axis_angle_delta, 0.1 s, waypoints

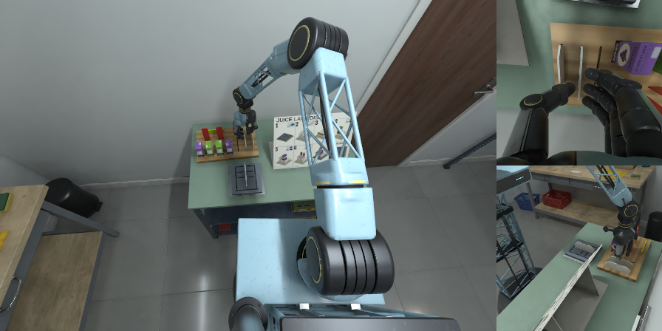R 763 226 107, 0 1 -100, -13 99 1, 13, tips 0 -19 176, 30 17 178, 0 17 178, -30 17 178. Base. Camera 6 204 1069, 49 0 -87, 1 -100 0

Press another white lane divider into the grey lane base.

position: -0.1 0.0 0.0; rotation: 0.56 -0.25 -0.79 0.6; gripper: 1.3; thumb: 0.0 0.0 0.0; index: 0.0 0.0 -0.2; middle: 0.0 -0.1 0.0; ring: 0.0 0.0 0.0
base: 0.0 0.0 0.0
